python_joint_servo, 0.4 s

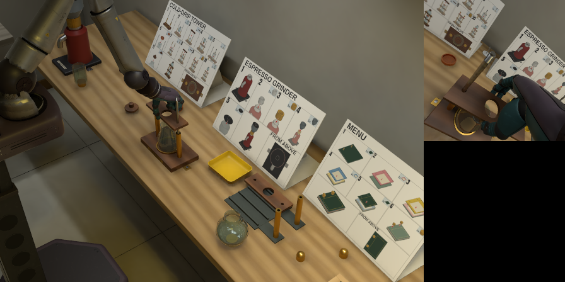R joints -7 49 -23 118 -42 -31 43, 516 -58 177, 0 3 -100, 100 0 0, 53, tips 15 12 124, 24 80 126, 6 80 125, -10 43 55, -22 42 51. Torso joints 823. Base. Camera -267 -1391 1377, 45 61 -65, 81 -59 0
arm.servo_j([-0.122, 0.860, -0.399, 2.056, -0.729, -0.538, 0.747])
arm.gripper.move(0.053)
arm.move_thumb(0.015, 0.012, 0.124)
arm.move_index(0.024, 0.080, 0.126)
arm.move_middle(0.006, 0.080, 0.125)
arm.move_ring(-0.010, 0.043, 0.055)
arm.move_little(-0.022, 0.042, 0.051)
torso.move(0.823)
base.move(0.000, 0.000, 0.000)

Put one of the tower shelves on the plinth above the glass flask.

arm.servo_j([-0.134, 0.979, -0.404, 2.020, -0.633, -0.608, 0.694])
arm.gripper.move(0.038)
arm.move_thumb(0.016, 0.034, 0.121)
arm.move_index(0.024, 0.069, 0.125)
arm.move_middle(0.006, 0.069, 0.123)
